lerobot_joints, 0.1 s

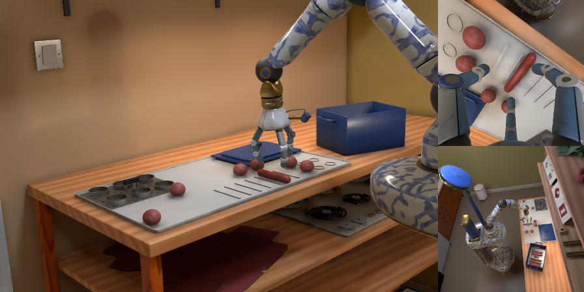R joints -16 35 3 101 -11 47 -64, 511 118 70, 0 -12 -99, -1 99 -12, 83, tips 0 -49 147, 43 24 147, -43 25 147. Torso joints 580. Base. Camera -551 1283 505, 72 -64 -25, -67 -74 -4
{"j1.pos": -15.6, "j2.pos": 34.9, "j3.pos": 3.2, "j4.pos": 101.0, "j5.pos": -11.4, "j6.pos": 46.6, "j7.pos": -64.2, "grip.pos": 58, "thumb_x.pos": 0.0, "thumb_y.pos": -49.5, "thumb_z.pos": 146.6, "index_x.pos": 43.1, "index_y.pos": 24.4, "index_z.pos": 147.1, "middle_x.pos": -43.1, "middle_y.pos": 24.6, "middle_z.pos": 147.1, "t1.pos": 580.1, "forward.pos": 0.0, "left.pos": 0.0, "turn_left.pos": 0.0}

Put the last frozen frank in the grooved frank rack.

{"j1.pos": -18.0, "j2.pos": 34.3, "j3.pos": 0.8, "j4.pos": 99.9, "j5.pos": -14.9, "j6.pos": 50.6, "j7.pos": -61.8, "grip.pos": 80, "thumb_x.pos": 0.0, "thumb_y.pos": -67.5, "thumb_z.pos": 146.6, "index_x.pos": 58.1, "index_y.pos": 33.4, "index_z.pos": 147.1, "middle_x.pos": -58.1, "middle_y.pos": 33.6, "middle_z.pos": 147.1, "t1.pos": 580.1, "forward.pos": 0.1, "left.pos": 0.2, "turn_left.pos": 0.0}
